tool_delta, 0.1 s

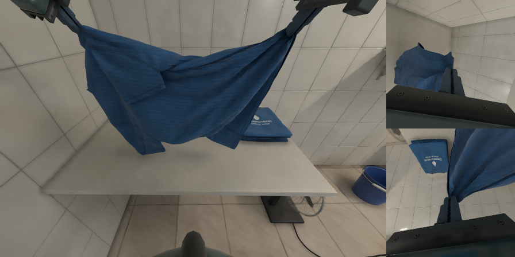R 248 1 417, 1 69 73, -99 12 -10, 3. L -317 -6 461, -12 65 75, 18 -73 66, 4. Base. Head 0 36. Camera 1321, 0 59 81, 100 0 0

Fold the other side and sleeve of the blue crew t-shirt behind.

R490497496499498494497 L508501497498501498497 B500500500 E501500
